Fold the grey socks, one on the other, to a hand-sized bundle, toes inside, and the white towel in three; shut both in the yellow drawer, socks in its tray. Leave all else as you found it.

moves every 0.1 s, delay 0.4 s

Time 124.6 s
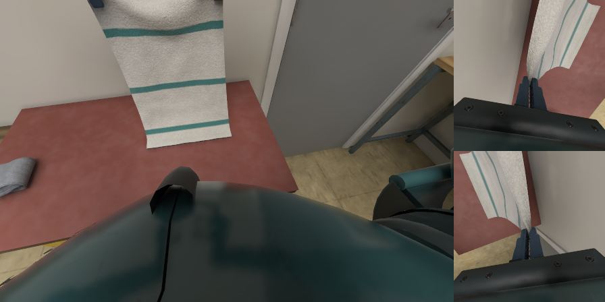C556 R494533377492594534481465592004e559499317 L435532365493594534519535408004e402507285

R500499502
L500501501501500500500
hold
hold
L500500500
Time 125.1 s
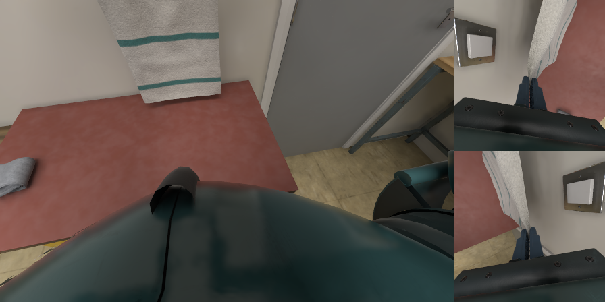C556 R491513385490589546482453587004e548494314 L433512373491589545519546413004e414498287

hold
hold
hold
hold
hold
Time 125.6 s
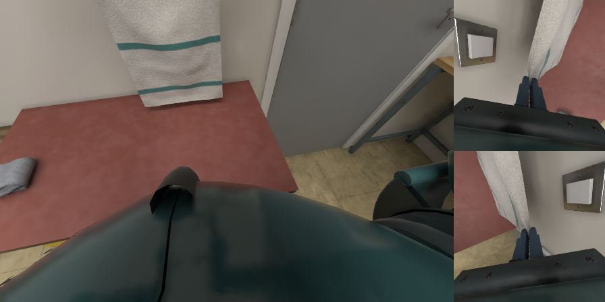C556 R491513386490588546482453587004e548494314 L433512373491589545519546413004e413498286

hold
hold
hold
hold
hold
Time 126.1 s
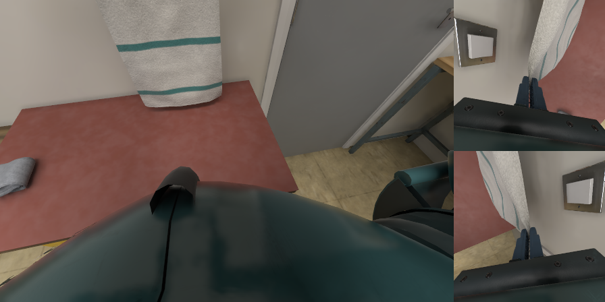C556 R491513386490589546482453587004e548494314 L433512373491589545519546413004e413498287

hold
hold
hold
hold
hold
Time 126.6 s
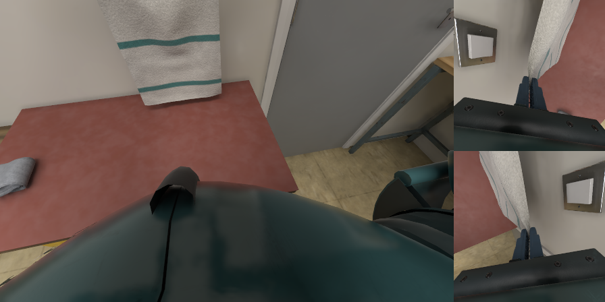C556 R491513386490589546482453587004e548494314 L433512373491589545519546413004e413498287

hold
hold
hold
hold
hold
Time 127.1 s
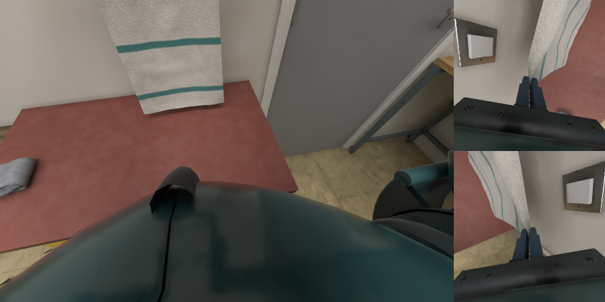C556 R491513386490589546482453587004e548494314 L433512373491589545519546413004e413498287

hold
hold
hold
hold
hold
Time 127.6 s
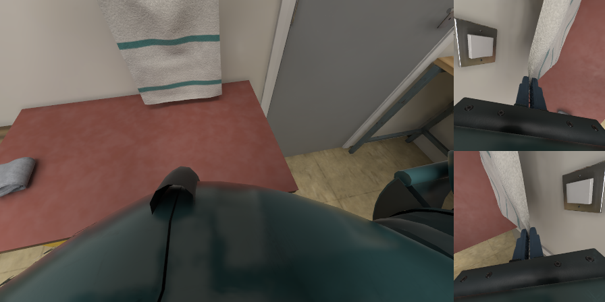C556 R491513386490589546482453587004e548494314 L433512373491589545519546413004e413498287

hold
hold
hold
hold
hold
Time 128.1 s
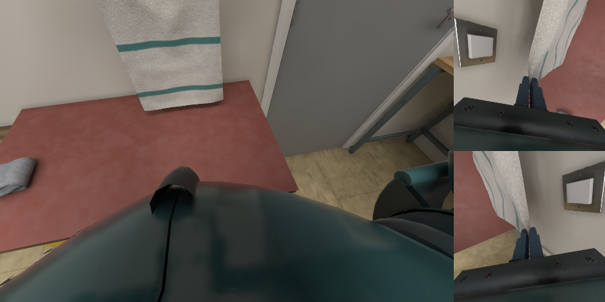C556 R491513386490589546482453587004e548494314 L433512373491589545519546413004e413498287

hold
hold
hold
hold
hold
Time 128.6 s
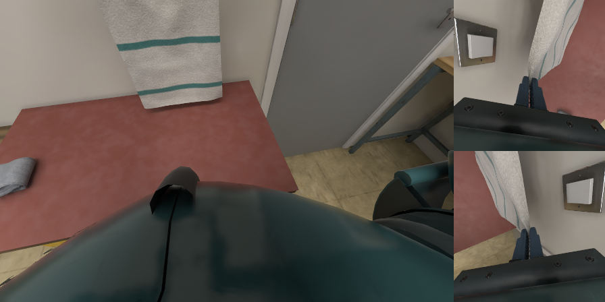C556 R491513386490589546482453587004e548494314 L433512373491589545519546413004e413498287

hold
hold
hold
hold
hold
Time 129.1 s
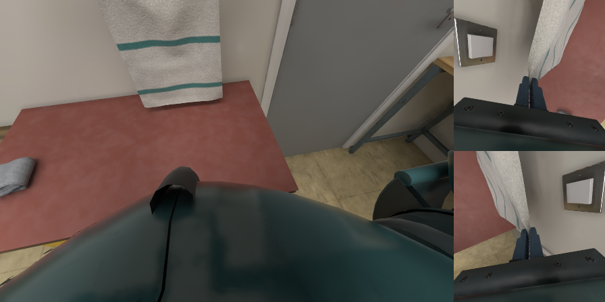C556 R491513386490589546482453587004e548494314 L433512373491589545519546413004e413498287

hold
hold
hold
hold
hold
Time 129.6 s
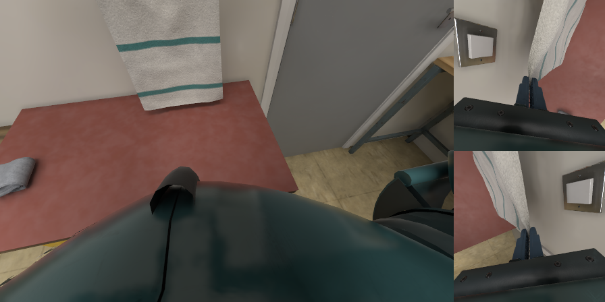C556 R491513386490589546482453587004e548494314 L433512373491589545519546413004e413498287

hold
hold
hold
R502514487 L503515488
R505529474 L507530474
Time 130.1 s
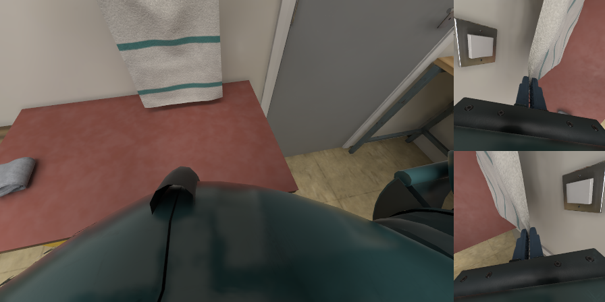C556 R491513386490589546482453587004e548494314 L433512373491589545519546413004e413498287

R507536463498500500500 L508536464499500500500
R508534458495500499500 L510533459496500499500e468511484
R509532454492500498500 L510531455492500498500e474509484
R510529452491500498500e525502496 L510529452491500498500e478509486
R511529452490500498500e522502496 L510529451490500498500e481510488
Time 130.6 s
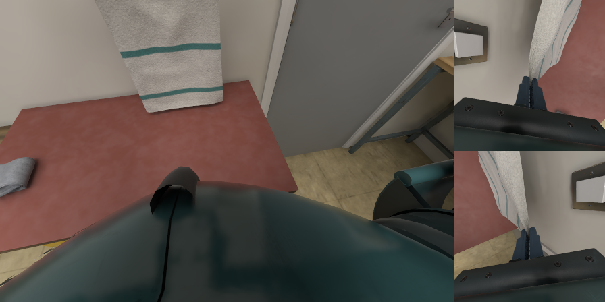C556 R492519381491588546482453586004e556494315 L434518369490588546519547414004e405501284

R511531453490500498500 L511531452490500498500e483510489
R510535455490500498500 L510534455490500498500e484512490
R509537456490500498500 L510537456490500498500e486513491
R509537457489500497500 L509537457489500497500
R509537457489500497500 L509537457489500497500
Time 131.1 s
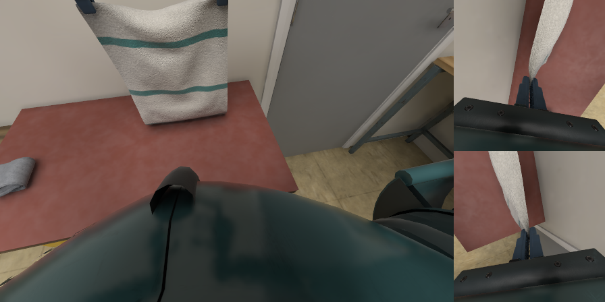C556 R497535357492593536481464591004e571496314 L439534345492593536520536409004e392507276

R509536458490500498500 L509535458490500498500
R508534459490500498500 L509534458490500498500
R509531460490500498500e505509503 L509532459490500498500
R508530460490500498500e504508503 L508531460490500498500
R508530460490500498500e503509503 L509529460490500498500
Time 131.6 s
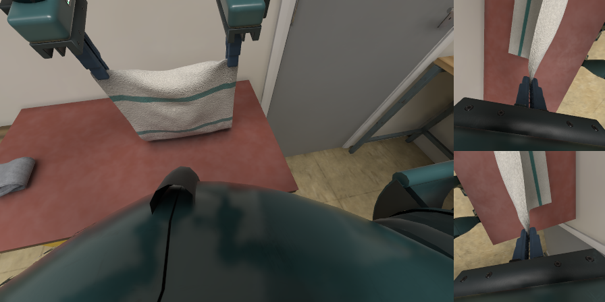C556 R502553335496598519480481596004e579501314 L444552323496598519521519404004e384514271

R508530461490500498500 L509529460490500498500
R509529461490500498500 L509529460490500498500e495510497
R509529461491500498500 L508530461491500498500
R508529460491500498500 L508530461491500498500
R508529461490500498500 L508529461490500498500
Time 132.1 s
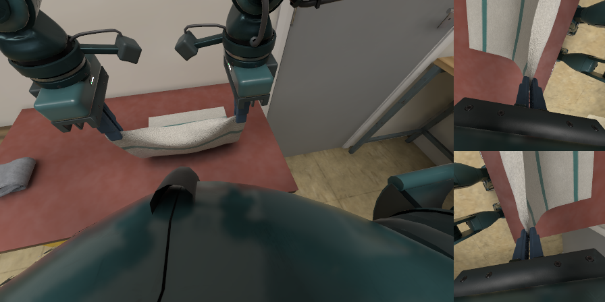C556 R506570313499600503479497598004e581506316 L448569301499600503521503402004e380521269

R506521472493500499500 L506520471493500498500
R503509487 L503509487
hold
R500500501499500500500 L500500501499501500500
R500500501
